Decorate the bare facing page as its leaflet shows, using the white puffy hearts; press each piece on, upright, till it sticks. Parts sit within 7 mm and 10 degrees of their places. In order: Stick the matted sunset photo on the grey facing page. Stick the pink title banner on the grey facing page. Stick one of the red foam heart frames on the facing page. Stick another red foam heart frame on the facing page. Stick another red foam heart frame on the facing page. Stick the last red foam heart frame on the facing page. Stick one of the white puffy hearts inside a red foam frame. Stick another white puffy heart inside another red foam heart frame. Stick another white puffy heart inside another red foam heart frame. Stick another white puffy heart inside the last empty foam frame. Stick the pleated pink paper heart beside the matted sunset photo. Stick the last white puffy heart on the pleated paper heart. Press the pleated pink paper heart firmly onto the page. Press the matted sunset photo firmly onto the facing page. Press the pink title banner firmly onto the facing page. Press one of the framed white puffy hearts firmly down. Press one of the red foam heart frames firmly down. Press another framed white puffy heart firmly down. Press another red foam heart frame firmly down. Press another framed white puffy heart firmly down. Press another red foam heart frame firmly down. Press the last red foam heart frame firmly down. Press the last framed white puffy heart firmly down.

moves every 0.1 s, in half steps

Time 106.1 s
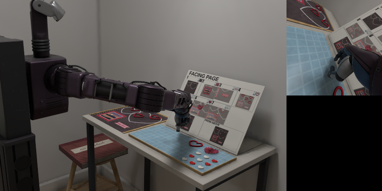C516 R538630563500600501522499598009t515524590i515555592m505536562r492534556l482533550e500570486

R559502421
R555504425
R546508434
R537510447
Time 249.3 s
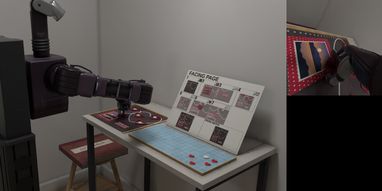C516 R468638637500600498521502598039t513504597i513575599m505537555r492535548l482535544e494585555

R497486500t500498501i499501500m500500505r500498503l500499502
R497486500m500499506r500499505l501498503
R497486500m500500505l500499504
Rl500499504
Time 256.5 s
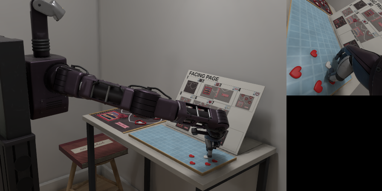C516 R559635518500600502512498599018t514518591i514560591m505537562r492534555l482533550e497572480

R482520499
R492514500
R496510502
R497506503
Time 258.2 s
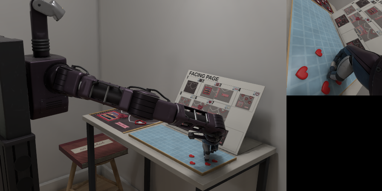C516 R557638517501600502513498599009t514523591i515552592m505537561r492534554l482533549e496573478

R499500501i501495498m500500497l501500498
Rm500500497r500500498l500500498
R499498501t500503499i500496498r500500498
Ri501495498m500500497r500500498l500500498
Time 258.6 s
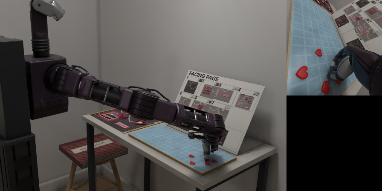C516 R557638517501600502513498599008t515523591i515552592m505537557r492534552l482533547e496573478

R499496501r500500498
R499494501t500501499i501496499r500501499l500501499
R499490501
R497490500m500500501
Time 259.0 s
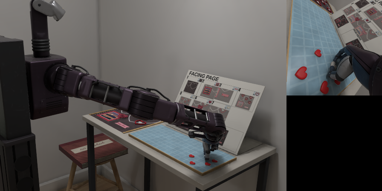C516 R557637517501600502513498599008t515523591i515552592m505537556r492534550l482534545e496573478

hold
hold
hold
R496496507
R492494512
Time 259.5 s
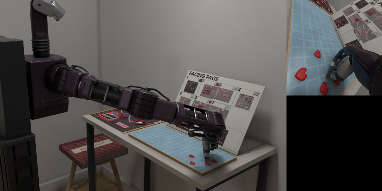C516 R557637518500600502513498599008t515523591i515552592m505537557r492534550l482534545e496572478

R488494516
R485496519
R482498522
R481498526
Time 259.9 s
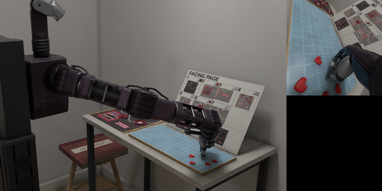C516 R554636522501600502513498599008t515523591i515552592m505537557r492534550l482534545e495571476

R477498530
R474498533
R473498538
R471498542
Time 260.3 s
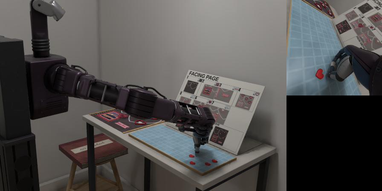C516 R549636529501600502513498599008t515523591i515552592m505537557r492534550l482534545e494571474

R469500545
R466500548
R465498549
R463498550
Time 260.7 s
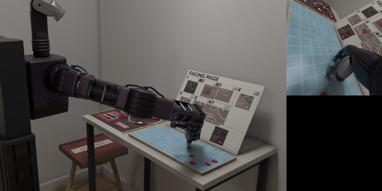C516 R542636539501600502513498599008t515523591i515552592m505537557r492534550l482534545e494570474

R465498549
R463500550
R463500550
R465498549e510498515
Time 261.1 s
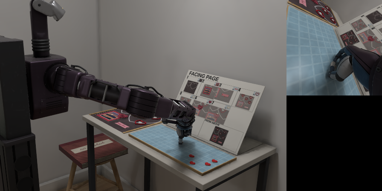C516 R535636549501600502513498599008t515523591i515552592m505537557r492534550l482534545e495571476

R465498549e509494514
R463500550
R463500550
R463500550
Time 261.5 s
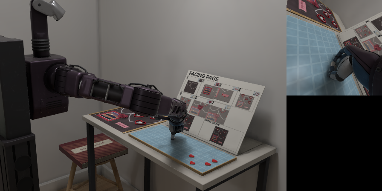C516 R528636559501600502513498599008t515523591i515552592m505537557r492534550l482534545e497570480

R465500549
R465500549
R463500550
R463500550
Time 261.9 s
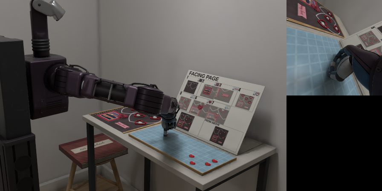C516 R521637570501600502513498599008t515523591i515552592m505537557r492534550l482534545e499571485

R465500549
R467500546
R467500543500502500500e511502529
R470500540e511500532
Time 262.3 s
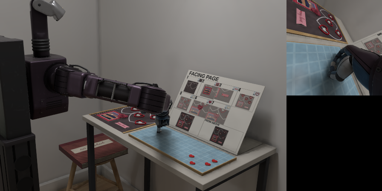C516 R514637579500600502514498599008t515523591i515552592m505537557r492534550l482534545e502573492

R474498536
R475500532
R478500529
R481500526
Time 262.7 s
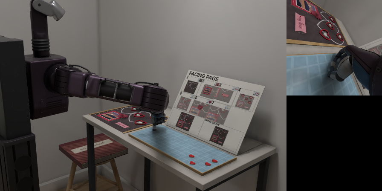C516 R510637585500600502514498599008t515523591i515552592m505537557r492534550l482534545e504573498

R484498520
R486500517
R490500510
hold
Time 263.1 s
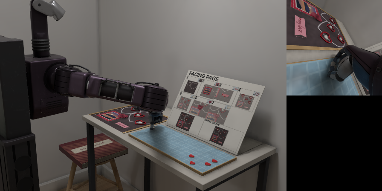C516 R508637588500600502514498599008t515523591i515552592m505537557r492534550l482534545e504574501

hold
hold
R494498506
R490498510
R486496515
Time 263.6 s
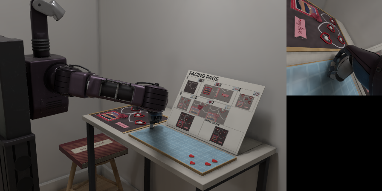C516 R507637590500600502514498599008t515523591i515552592m505537557r492534550l482534545e504574501

R483496517
R482496522
R479496525
R475496529500502500500
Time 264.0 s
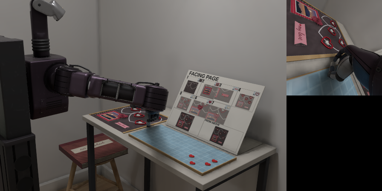C516 R504636594500600502514498599008t515523591i515552592m505537557r492534550l482534545e505575505

R473496532
R468496536
R467496538
R467498540e501504542
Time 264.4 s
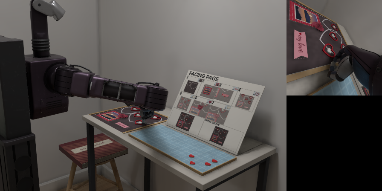C516 R498636601500600502515498599008t515523591i515552592m505537557r492534550l482534545e505577512

R466498542e500504547
R464498543501502499500e498506545
R464498543
R463500542
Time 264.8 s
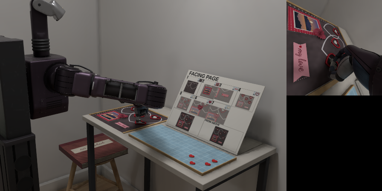C516 R490635611501600502516498599008t515523591i515552592m505537557r492534550l482534545e505578522

R464500541
R463498542
R464498543
R464500543
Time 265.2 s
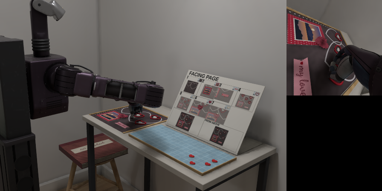C516 R483635620501600502516498599008t515523591i515552592m505537557r492534550l482534545e503581532

R464500541500502500500
R464500541
R466500539e486502544
R469500539e486500541
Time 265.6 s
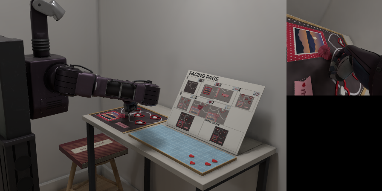C516 R477636628501600502517498599008t515523591i515552592m505537557r492534550l482534545e500582542

R470498535e484500540
R474500530
R477500528
R478502523
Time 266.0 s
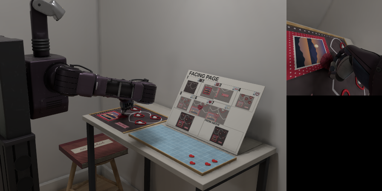C516 R472636634501600502517498599008t515523591i515552592m505537557r492534550l482534545e497582549

R482504519
R486508515
R489508512
R492508506
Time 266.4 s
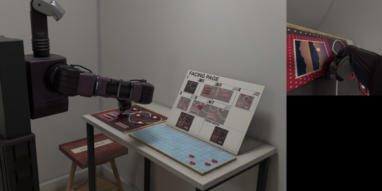C516 R469638637501600502517498599008t515523591i515552592m505537557r492534550l482534545e495584553

R496508502
hold
R499504499
R497502500
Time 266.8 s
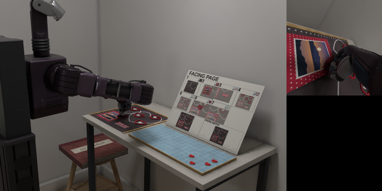C516 R469639637501600502517498599008t515523591i515551592m505537557r492534550l482534545e495585553

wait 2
Ri500498499
Rt499500500i500499500
Rt500498500i500502500
Rt500495500i500504500
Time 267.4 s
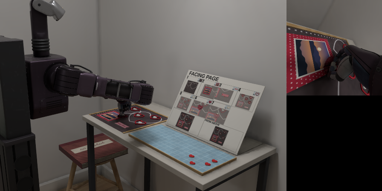C516 R469639637501600502517498599009t514523591i515552592m505537557r492534550l482534545e495585553

Rt500496500
Rt500499500i499505500m500500502r500500502l500500501
Rt500502500m500500504r500499502
R499498501m500500504r500499503
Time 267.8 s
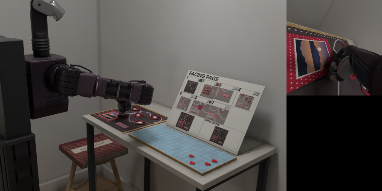C516 R469639637501600502517498599014t514520591i514557592m505537559r492534552l482534546e494585553

Rr500500502l500500501
R499496501r500500502l500500501
R499492501m500500501l500500501
R497488500m500500501r500500502l500500501
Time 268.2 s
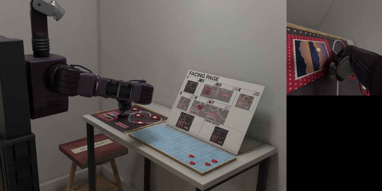C516 R469638638501600502517498599013t514521591i514558592m505537561r492534554l482534547e495584553

R497486500m500500501l500499503
R499486499m500500501
R497490497
R496494499
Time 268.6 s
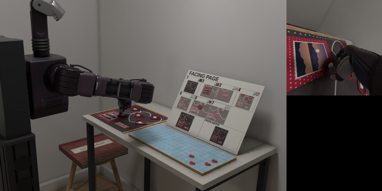C516 R469636637501600502517498599013t514521591i514558592m505537562r492534555l482533550e495583553

hold
hold
hold
R503500500t500505500i500494500
R507502498
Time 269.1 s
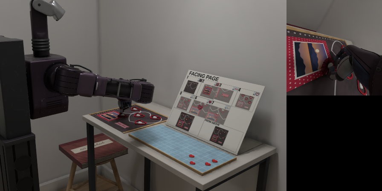C516 R469636637501600502517498599012t515522591i514557592m505537562r492534555l482533550e495583553

R506502497i501494499
R501502499i501494499
R497502500i501494500
R497504500t500497500
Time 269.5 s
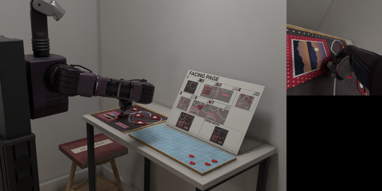C516 R471636637501600502517498599004t515526591i515549592m505537562r492534555l482533550e495583552

R497506500t500496500i501495500
R497508500i501495499
R497508500t500503499i500498499
R497508500t500505500i500497500
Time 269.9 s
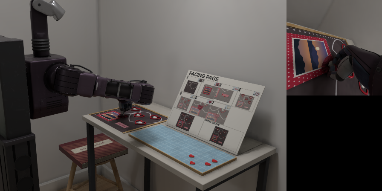C516 R470638637501600502517498599004t515523591i516544591m505537562r492534555l482533550e495584552

R497508500i500498500
R497510500t500505500
R499510501t500506500
hold
